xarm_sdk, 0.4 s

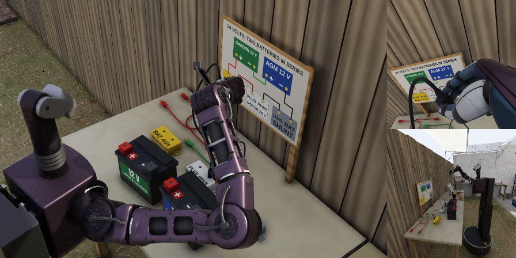R 470 -149 1410, 37 76 -53, 90 -44 0, 12, tips 12 26 105, 20 51 106, 6 51 105, -8 36 47, -18 35 42. Base. Camera -298 -782 2115, 55 52 -65, 69 -73 0
arm.set_servo_cartesian([469.5, -149.0, 1410.1, -180.0, -58.0, 63.7])
arm.set_gripper_position(127)
arm.move_thumb(12.5, 26.4, 104.5)
arm.move_index(19.8, 50.9, 105.8)
arm.move_middle(5.8, 51.1, 105.4)
arm.move_ring(-8.5, 35.9, 46.8)
arm.move_little(-18.3, 34.8, 42.4)
base.move(0.0, 0.0, 0.0)

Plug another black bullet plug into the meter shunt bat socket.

arm.set_servo_cartesian([469.5, -149.1, 1410.3, -180.0, -57.9, 63.8])
arm.set_gripper_position(5)
arm.move_thumb(15.0, 43.2, 98.9)
arm.move_index(18.7, 41.8, 102.7)
arm.move_middle(5.1, 43.2, 102.4)
arm.move_ring(-8.9, 35.4, 47.2)
arm.move_little(-18.0, 34.8, 42.4)
base.move(0.0, 0.2, 0.0)
